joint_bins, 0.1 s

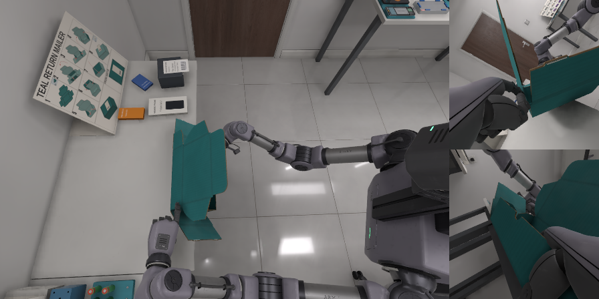R joints 42 -3 74 73 -69 -88, 697 -18 783, 56 59 -58, -6 73 68, 96, tips 16 -8 124, 26 105 124, 5 106 125, -16 107 122, -39 101 104. L joints 65 14 62 70 -97 -76, 706 215 894, 40 -36 -84, 1 92 -39, 0, tips 33 -78 94, 26 -110 121, 5 -40 64, -11 -37 59, -27 -36 55. Torso joints 199. Base. Camera 528 241 1667, 9 -39 -91, -95 -30 3

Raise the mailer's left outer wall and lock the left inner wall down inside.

128 128 128 128 128 128 222 128 128 128 128 128 128 128 128 129 128 128 128 128 128 128 129 130 127 129 127 126 0 128 128 128 128 128 128 128 128 128 128 128 128 128 128 128 128 128 128 128
